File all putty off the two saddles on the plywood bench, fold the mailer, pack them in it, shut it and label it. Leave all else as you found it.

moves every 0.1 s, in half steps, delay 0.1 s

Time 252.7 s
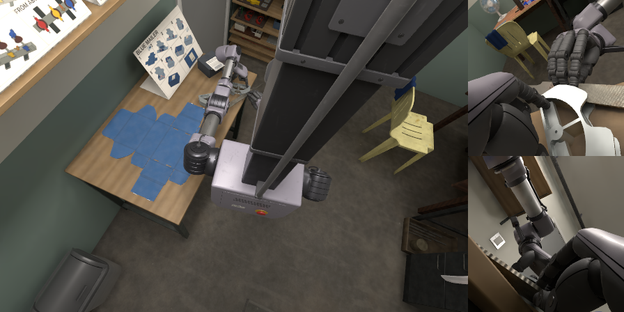C564 R553776479435507575491400501000t515539624i521553625m505553625r489554621l471550609e596768370 L538771495500600501400500504055t515501624i525403627m505457574r489460566l473463560e507726419

R513498516 Li502480491
R489498494 Lt499516496i501482491
R471500477 Li501483491
R464500473 Li501484492
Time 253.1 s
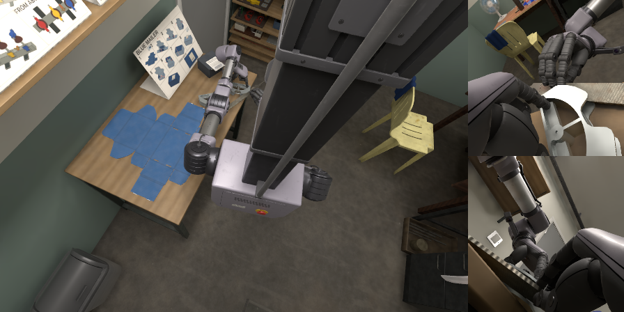C564 R556775482434507575491400501000t515539624i521553625m505553625r489554622l471550609e598765374 L538771495501600501400501505056t516502624i525404627m505457574r489460566l473463560e507726419

R479498488
R504500507 Li501481495
R523500522 Li501480495
R528498527 Li502479495
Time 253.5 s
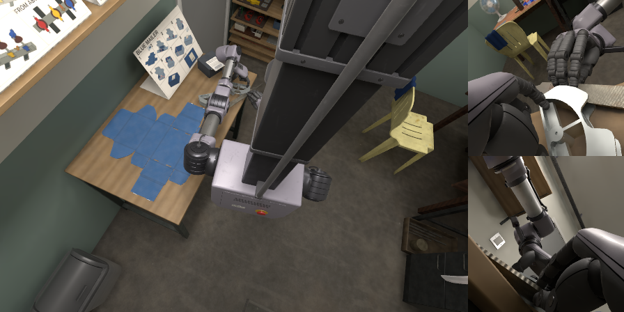C564 R553776479435507575491400501000t515539624i521553625m505553625r489554621l471550609e595767370 L538771495500600501400500505056t515503624i525406624m505457574r489460566l473463560e507726419

R513498514 Li502478495
R488498492 Li502477495
R478500484 Li502477494
Li502476492
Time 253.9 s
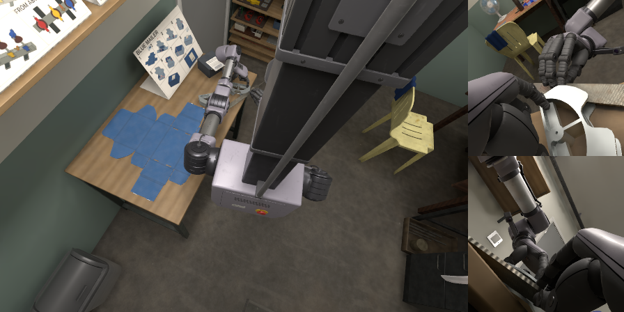C564 R556775482434507575491400501000t515539624i521553625m505553625r489554622l471550609e598765374 L538771495501600501400501505056t515502624i525405626m505457574r489460566l473463560e507726419

Lt500515496i502476491
R496498499 Li502475491
Li502475491
Li502474491
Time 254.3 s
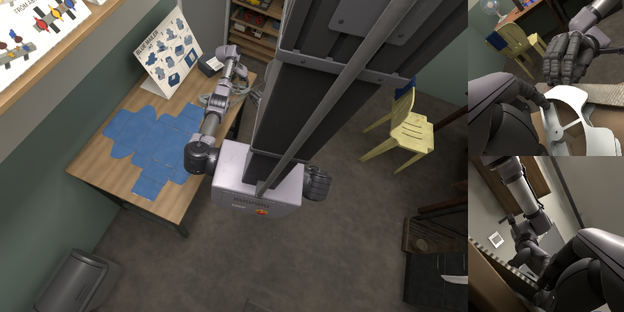C564 R555775480435507575491400501000t515539624i521553625m505553625r489554622l471550609e597766372 L538771495501600501400501505056t515502624i525405626m505457574r489460566l473463560e507726420

Li502474490
R498500502 Li502473490
R506500509 Li502473489
R511498514 Li502473489
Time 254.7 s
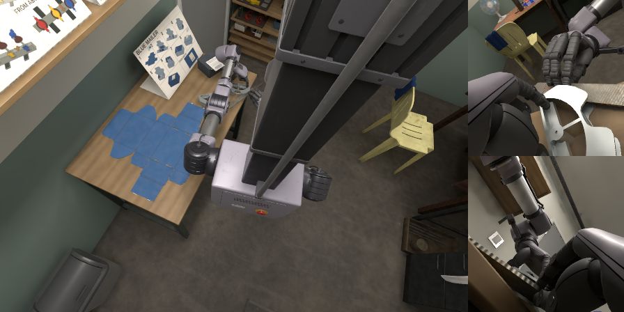C564 R555776481434507575491400501000t515539624i521553625m505553625r489554622l471550609e597766372 L538771495501600501400501505055t515501624i525404626m505457574r489460566l473463560e507726420

R513498516 Lt500516496i502473489
R501498504 Li502473490
R481498488 Lt500516496i502473490
R467500476 Li502473490
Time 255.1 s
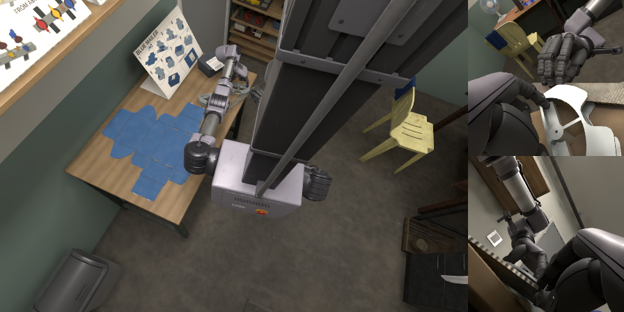C564 R557775482435507575490400501000t515539624i521553625m505553625r489554622l471550609e599763376 L538771495500600501400500505055t516501624i525404626m505457574r489460566l473463560e507726419

R464500473 Li502473489
R481498488 Li502473489
R504498507 Li502473488
R521498522 Li502473488
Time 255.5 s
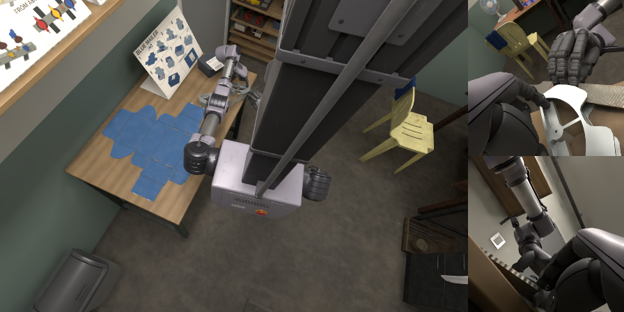C564 R552776479435507575491400501000t515539624i521553625m505553625r489554621l471550609e595768369 L538771495500600501400500505055t515500624i525403626m505457574r489460566l473463560e507726420

R528498527 Li502473488
R513498516 Li502473487
R489498494 Li502472487
R471500477 Lt500516496i502473488
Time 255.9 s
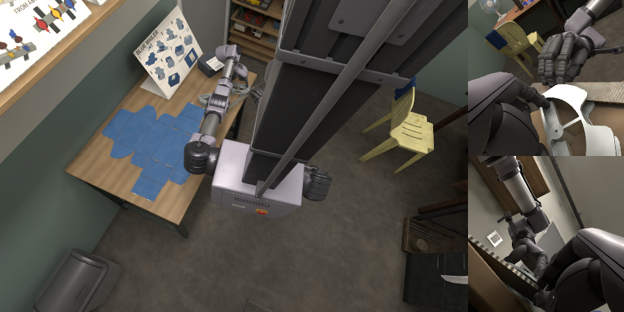C564 R557775482434507575491400501000t515539624i521553625m505553625r489554622l471550609e599763376 L538771495500600501400500505055t516501624i525403627m505457574r489460566l473463560e507726419

R464500473 Li502475488
R479498486 Li502476489
R504500507 Li502477490
R523500522 Li502476491
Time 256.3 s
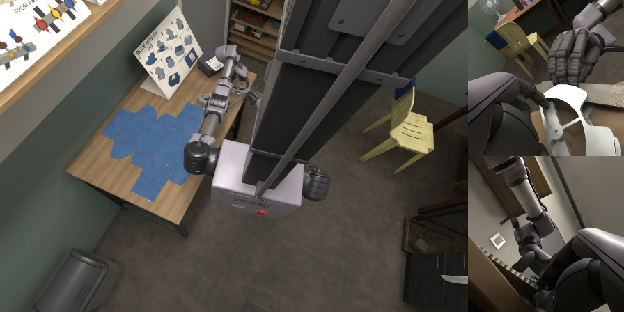C564 R552775479435507575491400501000t515539624i521553625m505553625r489554621l471550609e595768369 L538771495500600501400500505055t515501624i525403625m505457574r489460566l473463560e507726420

R528498529 Li502475491
R511498514 Li502475491
R488498492 Li502474491
R470500475 Li502474491
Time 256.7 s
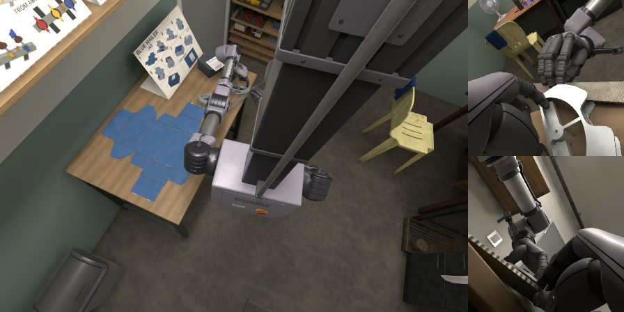C564 R557775482434507575491400501000t515539624i521553625m505553625r489554622l471550609e599763376 L538771495500600501400500505055t516501624i525404625m505457574r489460566l473463560e507726420

R464500473 Li502474490
R479498488 Li502474490
R504500507 Li502473489
R521500522 Li502473489
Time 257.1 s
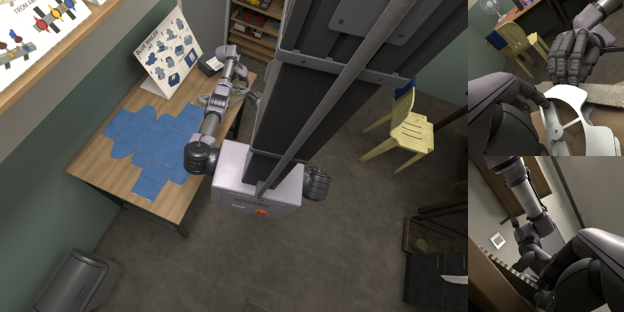C564 R552776479435507575491400501000t515539624i521553625m505553625r489554621l471550609e595768369 L538771495500600501400500505055t516500624i525403626m505457574r489460566l473463560e507725420

R528498527 Li502473489
R513498514 Li502473489
R489498494 Li502473490
R478500484 Li502473490
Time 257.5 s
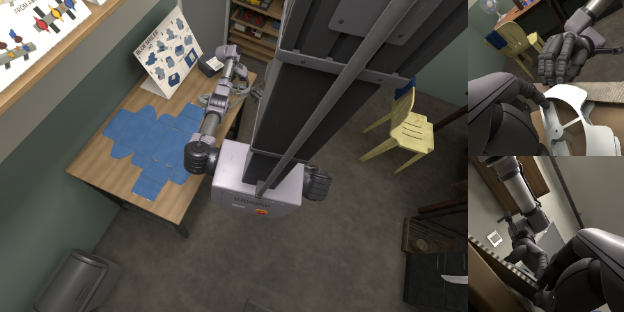C564 R557775482434507575491400501000t515539624i521553625m505553625r489554622l471550609e599763376 L538771495500600501400500505055t516501624i525403625m505457574r489460566l473463560e507726420

R483500489 Li502474490
Li502474489
Li502474489
Li502473489
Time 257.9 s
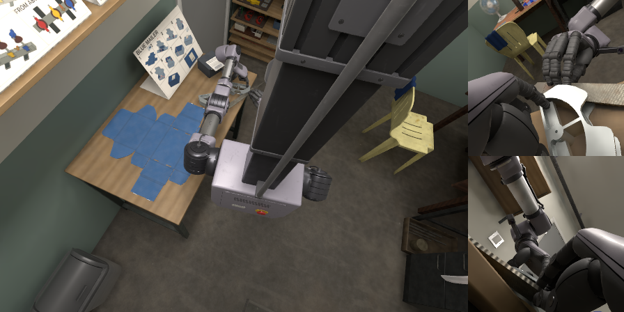C564 R555775481435507575491400501000t515539624i521553625m505553625r489554622l471550609e597766372 L538771495500600501400500505055t516501624i525404626m505457574r489460566l473463560e507726420

Li502473490
Li502473490
Li502473490
Li502474489
R498498498 L502516491i502473489
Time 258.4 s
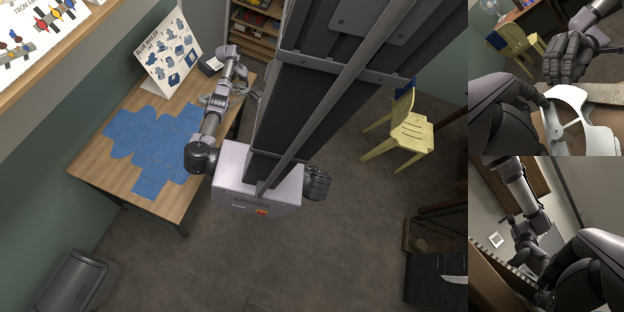C564 R555775481435507575491400501000t515539624i521553625m505553625r489554622l471550609e597766372 L538771495501600501400500505055t516501624i525403626m505457574r489460566l473463560e507726420

R504498499 L502512491i502473489
R506500499 L501510496499494496500i502472489
L498510502499484496500i502473488
L494510509499476496500i502473488
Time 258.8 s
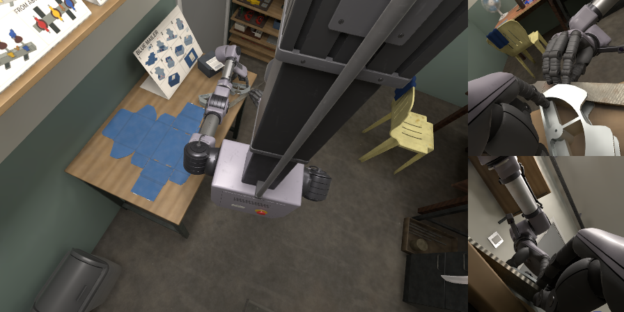C564 R555775481434507575491400501000t515539624i521553625m505553625r489554622l471550609e597766372 L538771495500600501400500502055t515499624i525401626m505457574r489460566l473463560e507727419

L490510512499474496500i502474488
L486510511499472494500t501519496i502476488
L481510508499472494500i502477489
R500500498 L476510503499472496500i502477489
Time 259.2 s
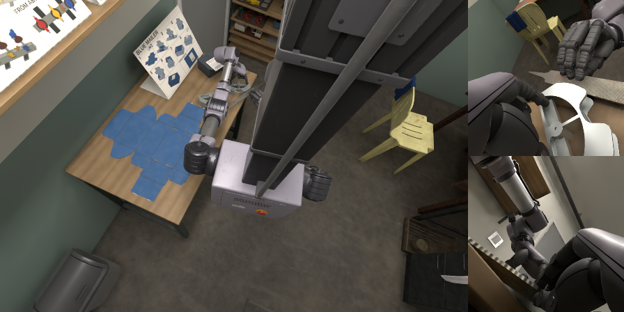C564 R556775481434507575491400501000t515539624i521553625m505553625r489554622l471550609e597766373 L536771498500600501402500483054t516497624i526398626m505457574r489460566l473463560e506731418

L474512501499472496500i501479490
R505492503496500501500 L474512501499472496500i501481491
R515474513489500504500 L474512501499472496500i501483491
R519460514484500503500 L474512501501472496500i501484492
